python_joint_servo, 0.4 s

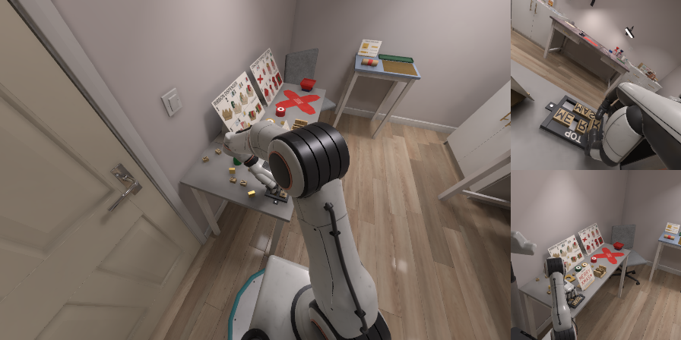R joints -47 34 97 -62 105 121, 474 240 48, 5 -16 -99, -8 -98 15, 12, tips 24 43 155, 25 88 157, 9 64 89, -15 61 79, -31 59 72. Torso joints 460. Base. Camera 14 183 721, 60 21 -77, 33 -95 0
arm.servo_j([-0.813, 0.592, 1.688, -1.088, 1.835, 2.111])
arm.gripper.move(0.012)
arm.move_thumb(0.024, 0.043, 0.155)
arm.move_index(0.025, 0.088, 0.157)
arm.move_middle(0.009, 0.064, 0.089)
arm.move_ring(-0.015, 0.061, 0.079)
arm.move_little(-0.031, 0.059, 0.072)
torso.move(0.460)
base.move(0.000, 0.000, 0.000)

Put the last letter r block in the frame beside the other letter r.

arm.servo_j([-0.817, 0.596, 1.691, -1.082, 1.825, 2.119])
arm.gripper.move(0.000)
arm.move_thumb(0.025, 0.052, 0.152)
arm.move_index(0.026, 0.080, 0.154)
arm.move_ring(-0.015, 0.062, 0.079)
arm.move_little(-0.031, 0.059, 0.073)
